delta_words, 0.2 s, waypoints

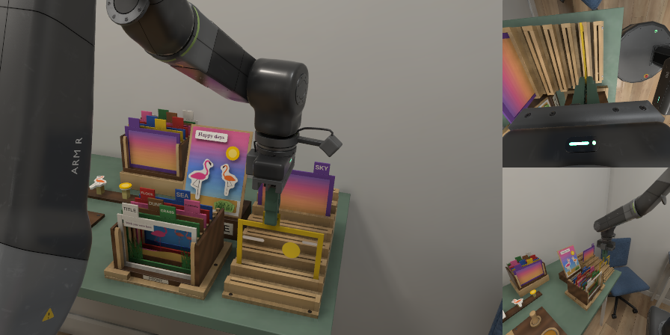R 50 369 637, 0 100 0, -26 0 -96, 2. Camera 518, 2 40 92, 100 -4 0

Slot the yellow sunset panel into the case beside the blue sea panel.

R up 28 tipaway 0 close 2
